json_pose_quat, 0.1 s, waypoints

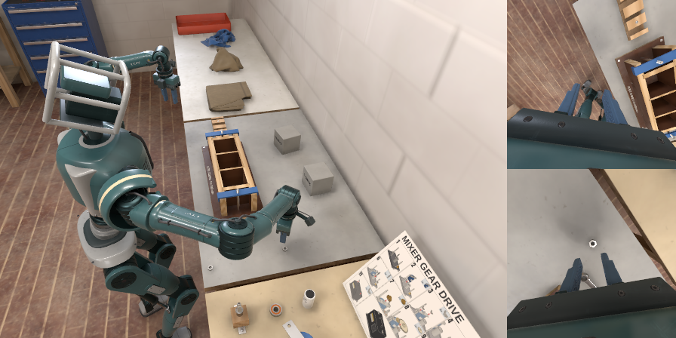R 483 -373 83, 0 0 -100, -75 -66 0, 35. L 391 394 291, 2 1 -100, 51 -86 0, 42. Base. Camera -3 -907 1065, 40 62 -68, 84 -54 1
{"right": {"position": [0.483, -0.373, 0.083], "rotation": [0.002, -0.911, 0.413, 0.001], "gripper": 0.035}, "left": {"position": [0.391, 0.394, 0.291], "rotation": [0.002, -0.964, -0.264, -0.011], "gripper": 0.042}, "base": [0.000, 0.000, 0.000]}

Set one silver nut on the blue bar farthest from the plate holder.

{"right": {"position": [0.484, -0.382, 0.043], "rotation": [0.001, -0.907, 0.421, 0.001]}, "left": {"position": [0.378, 0.404, 0.296], "rotation": [0.005, -0.958, -0.288, -0.007]}}
